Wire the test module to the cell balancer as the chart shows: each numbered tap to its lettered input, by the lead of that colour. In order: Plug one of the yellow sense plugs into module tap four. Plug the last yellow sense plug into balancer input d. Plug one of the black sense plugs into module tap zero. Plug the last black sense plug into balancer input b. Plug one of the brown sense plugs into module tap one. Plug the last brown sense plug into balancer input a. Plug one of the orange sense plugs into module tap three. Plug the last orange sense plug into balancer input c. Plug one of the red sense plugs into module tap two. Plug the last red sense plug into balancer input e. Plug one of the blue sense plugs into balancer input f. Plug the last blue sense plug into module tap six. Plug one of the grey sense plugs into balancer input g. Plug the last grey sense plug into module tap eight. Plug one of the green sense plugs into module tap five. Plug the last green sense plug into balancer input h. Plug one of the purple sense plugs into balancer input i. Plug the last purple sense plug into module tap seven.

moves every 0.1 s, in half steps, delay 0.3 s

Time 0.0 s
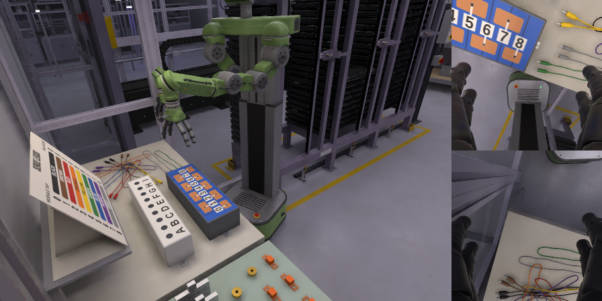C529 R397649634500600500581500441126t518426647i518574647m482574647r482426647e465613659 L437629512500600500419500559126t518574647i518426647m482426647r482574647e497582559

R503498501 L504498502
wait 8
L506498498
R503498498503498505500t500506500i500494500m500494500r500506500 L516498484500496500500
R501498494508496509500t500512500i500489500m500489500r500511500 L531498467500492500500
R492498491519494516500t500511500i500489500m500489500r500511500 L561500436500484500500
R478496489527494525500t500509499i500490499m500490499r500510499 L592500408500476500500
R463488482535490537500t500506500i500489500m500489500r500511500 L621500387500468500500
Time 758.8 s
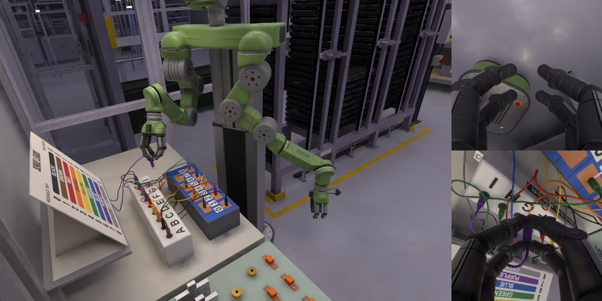C529 R416635484492591459598501482000t519494646i518505646m482509647r482491646e439625567 L596728492501600500495500400024t518520646i518480647m482480647r482520647e534623510

R499504503502496499500
hold
hold
hold
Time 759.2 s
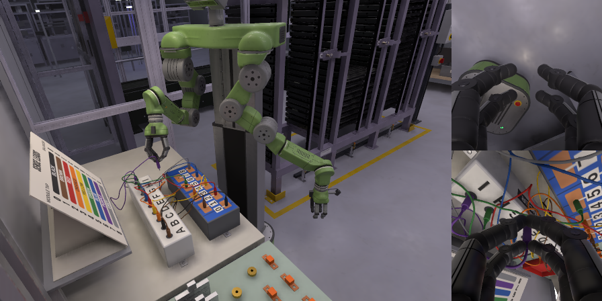C529 R419638486500591458600500501000t519494646i518505646m482509647r482491646e441627570 L596728492501600500495500400024t518520646i518480647m482480647r482520647e534623510

R500500500
hold
R505500504
R512500511
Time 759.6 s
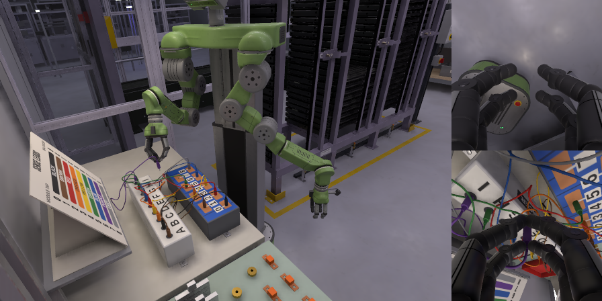C529 R419638486501591458600500501000t519494646i518505646m482509647r482491646e441627570 L596728492501600500495500400024t518520646i518480647m482480647r482520647e534623510

R530504523
R551508535
R563522542
R563538542499498498500
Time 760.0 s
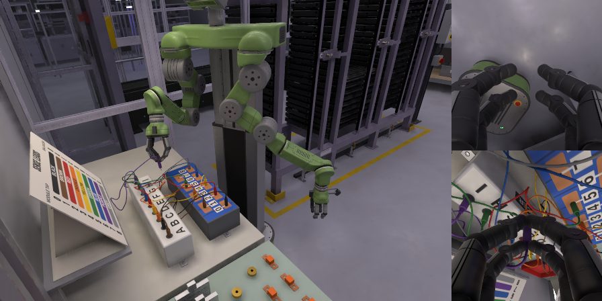C529 R421639487500591458600500501000t519494646i518505646m482509647r482491646e441627571 L596728492501600500495500400024t518520646i518480647m482480647r482520647e534623510

R547544533
R525536519
R508522509500500500500
R501510502
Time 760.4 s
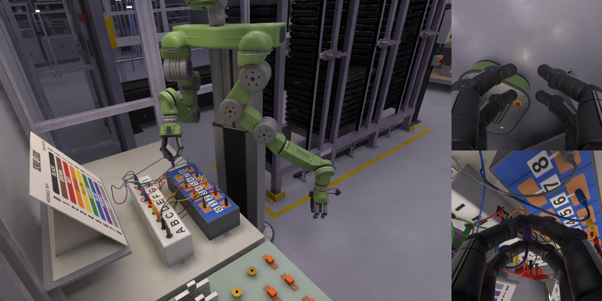C529 R433644496501591458600500501000t519494646i518505646m482509647r482491646e442629584 L596728492501600500495500400024t518520646i518480647m482480647r482520647e534623510

hold
hold
Re501510497
hold
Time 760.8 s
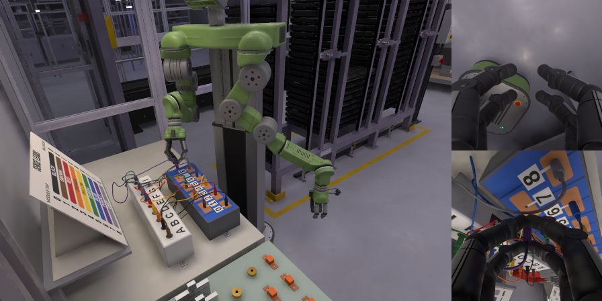C529 R435648497501591457600500501000t519494646i518505646m482509647r482491646e440630590 L596728492501600500495500400024t518520646i518480647m482480647r482520647e534623510

hold
hold
hold
hold
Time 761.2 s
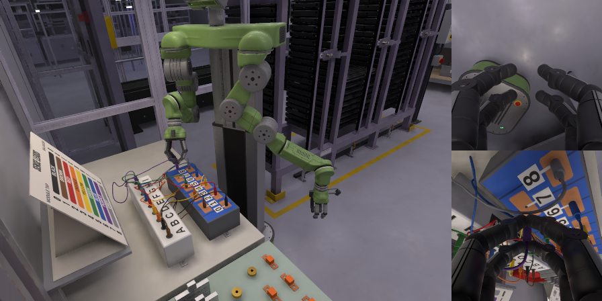C529 R435648497501591458600500501000t519494646i518505646m482509647r482491646e440631590 L596728492501600500495500400024t518520646i518480647m482480647r482520647e534623510

R500502500
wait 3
R499508498
R498518497
R495526496
R495528496
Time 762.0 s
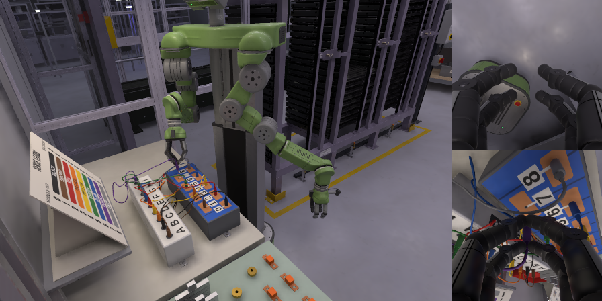C529 R436649497501591458600500501000t519494646i518505646m482509647r482491646e440631590 L596728492501600500495500400024t518520646i518480647m482480647r482520647e534623510

R497522499
R498514501t500507497i500489495m500488495r500511495
R500510500t500508496i500488494m500486494r500513494
R500512500i500487494
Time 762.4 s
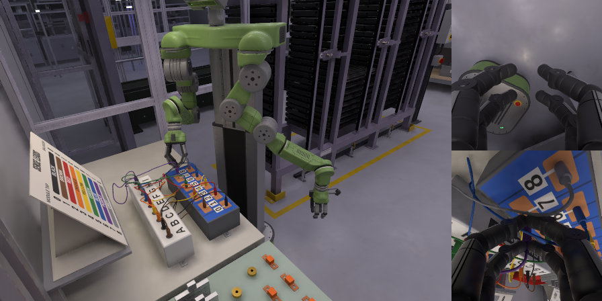C529 R435653496501591458600500501000t519494646i518505646m482509647r482491646e441632590 L596728492501600500495500400024t518520646i518480647m482480647r482520647e534623510

R498514501
R498512501
hold
hold
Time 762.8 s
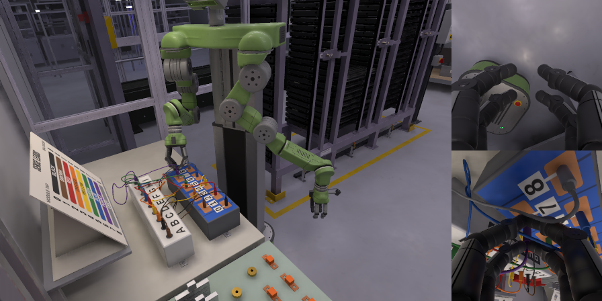C529 R435656496501591458600500501000t519494646i518505646m482509647r482491646e441633592 L596728492501600500495500400024t518520646i518480647m482480647r482520647e534623510

hold
hold
R500512500t500510495i500485492m500483492r500516493
R500520500t500514493i500479488m500478488r500521489
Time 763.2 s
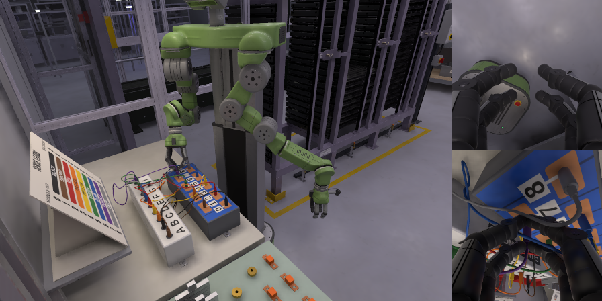C529 R435657496501590457600500501000t519494646i518505646m482509647r482491646e441633592 L596728492501600500495500400024t518520646i518480647m482480647r482520647e534623510

R498526501i500478488m500477488r500522489
R497526502t500514492
R497534502t500514492r500522489
R497538502
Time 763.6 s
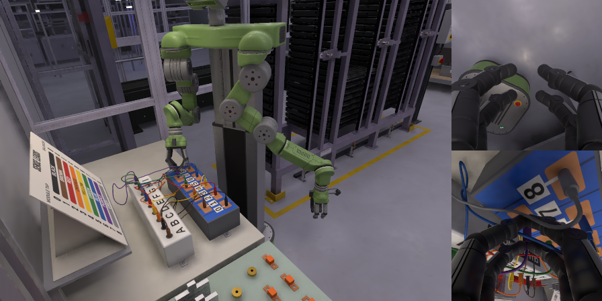C529 R435658496501590457600500501000t519495646i518505646m482508646r482492646e441633593 L596728492501600500495500400024t518520646i518480647m482480647r482520647e534623510

R496536501
hold
hold
R496520498t500514493
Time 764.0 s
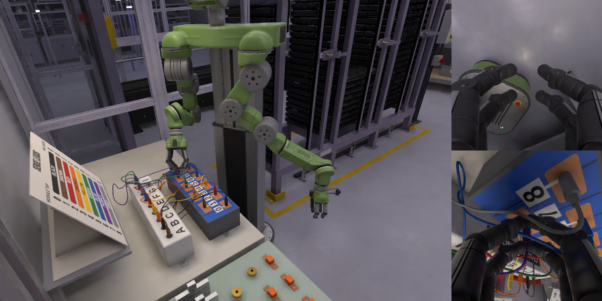C529 R435660497501589455600500501000t519495646i518505646m482508646r482491646e441633595 L596728492501600499495499400024t518520646i518480647m482480647r482520647e534623510

R497512499t500508495i500486492m500484493r500515493
R499506498t500498499i500500498m500497498r500503498
R500500500t500490501i500510501m500507501r500494501
R498492501i500511501m500508501r500492501
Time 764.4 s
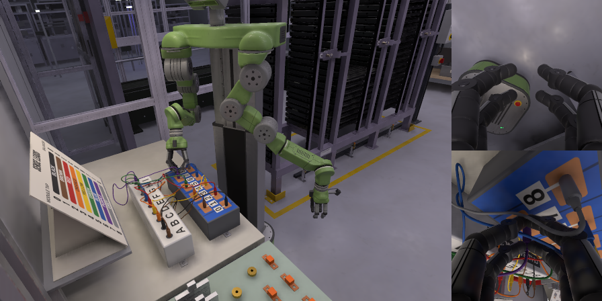C529 R435660497501590456600500501000t519495646i518505646m482508646r482492646e441633595 L596728492501600499495499400024t518520646i518480647m482480647r482520647e534623510

R498482504t500493501m500508501r500492501
R500462510m500504501r500496501
R501444519m500501500e502488492
R499430527r500501500e503484493
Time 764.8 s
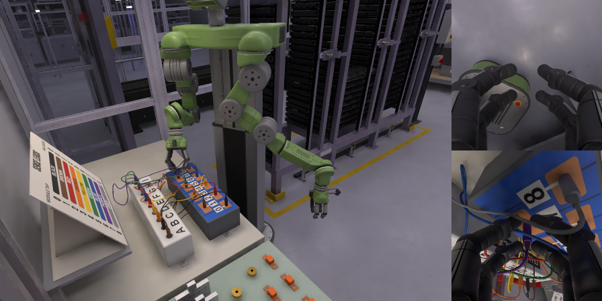C529 R435659497501590457600500501012t519486646i518513646m482514646r482486646e441633594 L596728492501600500495500400024t518520646i518480647m482480647r482520647e534623510

R497422531t500497500i500503500m500502500r500498500 Le494508502
R498418533t500491500i500509500m500508500r500492500
R499418534t500486500i500514500m500514500r500486500
R498424533t500486500i500514500m500514500r500486500e505468497 Le500502500
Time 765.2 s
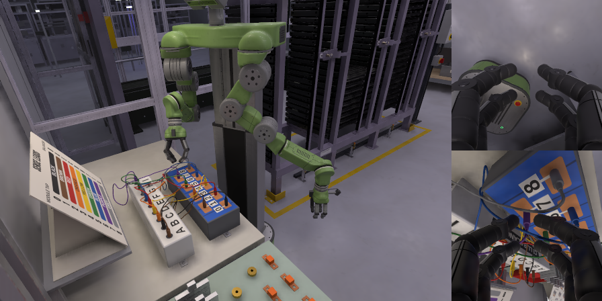C529 R435647501501590457600500501016t519484646i518516646m482516647r482483647e441631593 L596728492501600500495500400024t518520646i518480647m482480647r482520647e534623510

R499436530
R499460520e503490491
R498482511e502502489
R498494504
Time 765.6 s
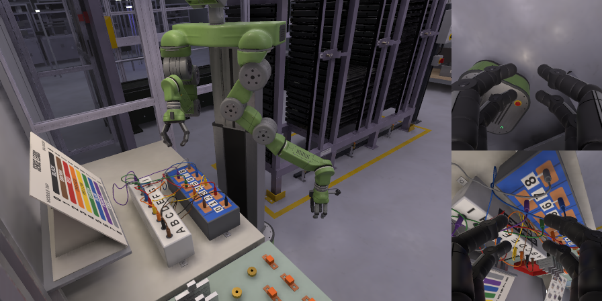C529 R435630508501590457600500501045t518469647i518530647m482530647r482470647e442623594 L596728492501600500495500400024t518520646i518480647m482480647r482520647e533624510

hold
hold
hold
hold
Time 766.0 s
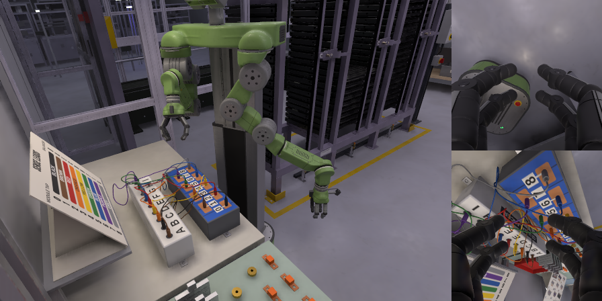C529 R435626510501590457600500501050t518467646i518533646m482533647r482467647e442622592 L596728492501600500495500400024t518520646i518480647m482480647r482520647e533624510

hold
hold
hold
hold
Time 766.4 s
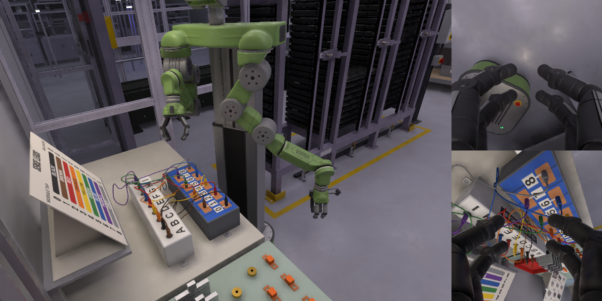C529 R435627510501591458600500501050t518467646i518533646m482533647r482467647e442622592 L596728492501600500495500400024t518520646i518480647m482480647r482520647e533624510

hold
hold
hold
hold
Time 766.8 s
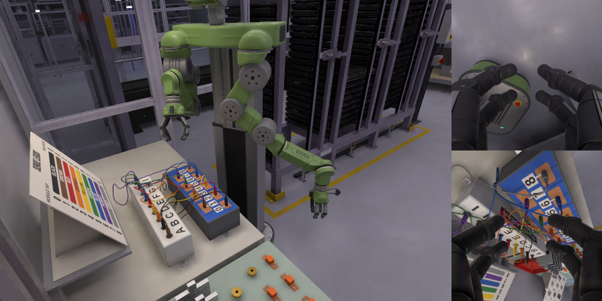C529 R435627510501591458600500501050t519467646i518533646m482533647r482467647e442622592 L596728492501600500495500400024t518520646i518480647m482480647r482520647e533624510

done
